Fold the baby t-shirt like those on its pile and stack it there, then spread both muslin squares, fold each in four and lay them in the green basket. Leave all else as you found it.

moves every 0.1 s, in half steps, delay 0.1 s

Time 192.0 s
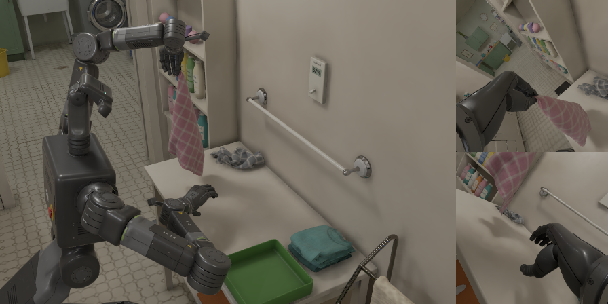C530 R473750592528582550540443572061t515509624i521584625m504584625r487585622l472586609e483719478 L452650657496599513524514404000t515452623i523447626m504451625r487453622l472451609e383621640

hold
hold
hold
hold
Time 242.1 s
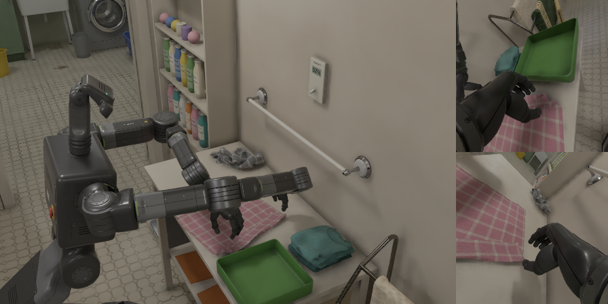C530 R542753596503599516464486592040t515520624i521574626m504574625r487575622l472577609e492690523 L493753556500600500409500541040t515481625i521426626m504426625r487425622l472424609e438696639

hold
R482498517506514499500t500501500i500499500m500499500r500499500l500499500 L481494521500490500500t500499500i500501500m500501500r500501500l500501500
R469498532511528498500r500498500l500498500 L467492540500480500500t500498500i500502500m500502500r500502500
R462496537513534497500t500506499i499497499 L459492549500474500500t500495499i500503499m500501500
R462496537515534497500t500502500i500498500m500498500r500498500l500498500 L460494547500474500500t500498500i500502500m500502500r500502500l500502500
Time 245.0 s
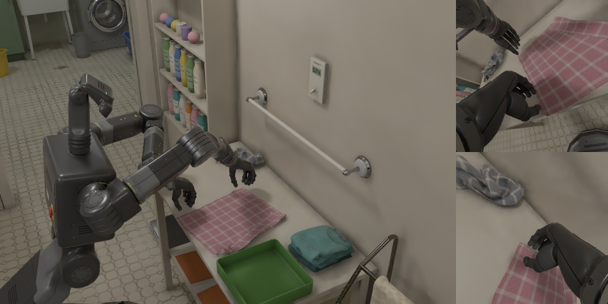C530 R507760641500600499579500561026t515526625i521568625m504567625r488568622l472570609e473672558 L455760604500600499417500445026t515473624i521433625m504433625r487432622l472430609e420702666

L500498498
hold
hold
R501498496 L501498496
R501498494
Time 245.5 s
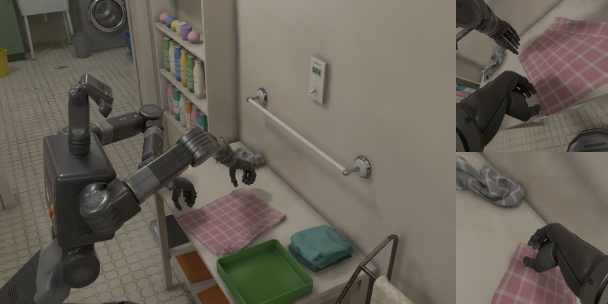C530 R507759641500600500579500561026t515526625i521568625m504567625r488568622l472570609e473672558 L455760603500600499417500444026t515473624i521432625m504433625r487432622l472430609e420702666

hold
hold
hold
R498512502e506520499 L499514494t500501500
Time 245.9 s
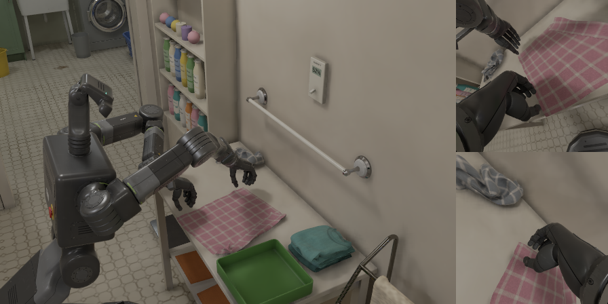C530 R507760640500600500579500561026t515526625i521568625m504567625r488568622l472570609e473672557 L455760603500600499417500444026t515473624i521432625m504433625r487432622l472430609e420702666

R495526505e513538499 L500528492500498500500m500499500r500499500
R494536507e515550499 L500536490
R497532505e510544500 L502532492500498500500
R496522501e508534500 L499522494
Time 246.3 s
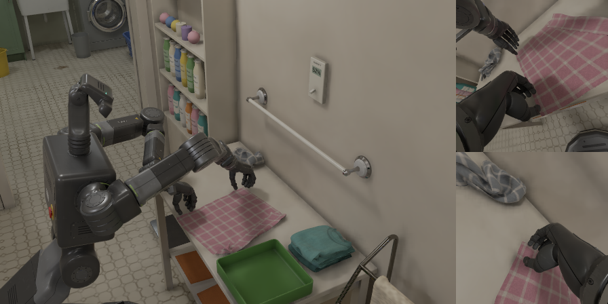C530 R507764641500600500579500561026t515526625i521568625m504567625r488568622l472570609e475678557 L455764602500600499417500444027t515474624i521432625m504432625r487432622l472430609e421705665

R498512500500500500500e507524497 L499512496
R498508498e507520495 L498508498
R498508498t500502500i500497500m500498500r500498500l501497500e507520495 L500508498t500498500i500502500m500502500r500503500l501502500
R496502497t500505499i500498500m500499500e506514493 L502504500t500496500m500501500r500506500l501505500
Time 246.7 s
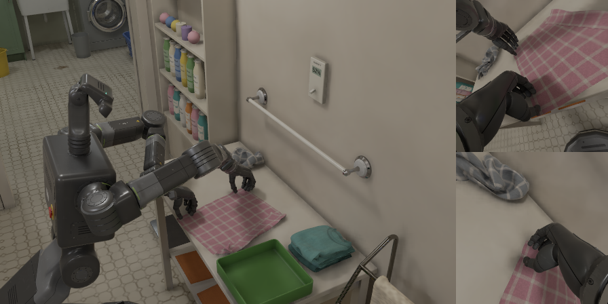C530 R507768642500600499579500561026t515526625i521568625m504567625r488568622l472570609e477683557 L456768602500600499418500443027t515474624i521432625m504432625r487431622l472430609e421707664

R495500495t500503500m500498500e506510493 L502502500t501487497i500506499m500503499l500505500
R495500495t500505499i500498500r500494500l500495500e508512493 L502502502t502477493i500512497m500506498r500504500l500504500
R495500495t501514496i500492498m500496499r500494500l500495500e508512491 L502502502t503473489i499515495m500508497r500503500l500503500
R495500495t502524491i499486496m500493497r500495500l500495500e506508491 L504500501t502481492i499512496m500507498r500503500l500503500
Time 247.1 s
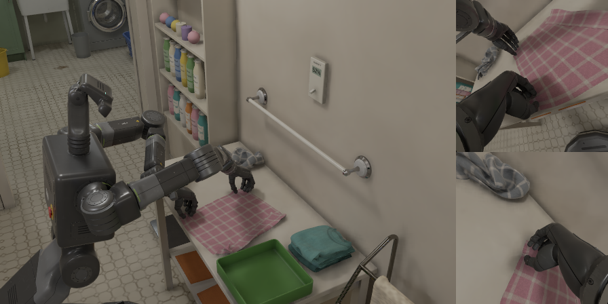C530 R506769641500600500579500561018t515532624i521565625m504565625r488563622l473565609e478685555 L456769602500600499418500443002t516457620i521442623m504437623r487438622l472435609e421707664

R493500494t503525489i499485495m500492497r500497500e506510493 L504498501m500505499r500503500l500503500
R495498495m500494498r500498500l500498500e506510491 L502498500t502486494i500511497m500504500r500503500l500503500
R495498495t502516493i500489496m500496499r500498500l500498500e506512491 L502498502t502485493i500512496m500504499r500503500l500503500
R495498495t502516493i500488496r500498500l500498500e506512491 L504500503t502484493i500513496m500505499r500503500l500503500
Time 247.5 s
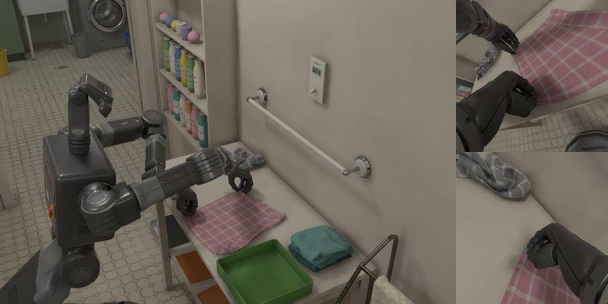C530 R505769641500600500579500561000t516544620i521559624m504558623r488559622l473561609e479686554 L457769602500600499418500443000t516455620i520441624m504442623r487441622l472439609e421707664

R495498495t502517492i499487495m500496499r500497500l500497500e506512491 L504500503t502483492i500514495l500503500
R495500495i499486495m500495499e506512493 L504500501r500502500
R495500495t503516492i499485495r500498500l500498500e506512493 L504500501t502482492i499515495m501505499r500502500l500502500
Rt503517492m501495498
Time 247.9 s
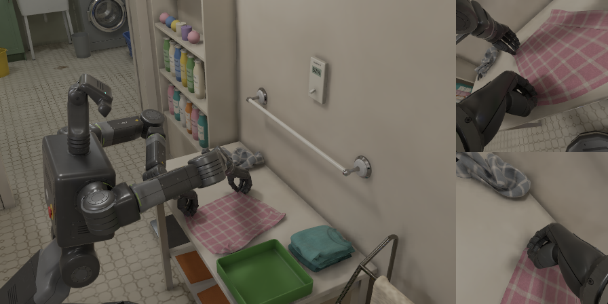C530 R504769640500600500579500561000t515546620i521559624m504557623r488556622l472558609e481689551 L458769603500600499418500443000t517455620i522442624m504444623r487444622l472443609e421706665

Ri499485494m501494498r500498500l500499500 Lt502481491i498516494r500502500l500502500
Ri499485494l500499500 Lm500506498
Rt503517492i499484494l500499500 Lt502480490r500502500l500502500
Rl500499500
Rr500499500l500499500 Li500517493
Rt504518492m500493498l500499500
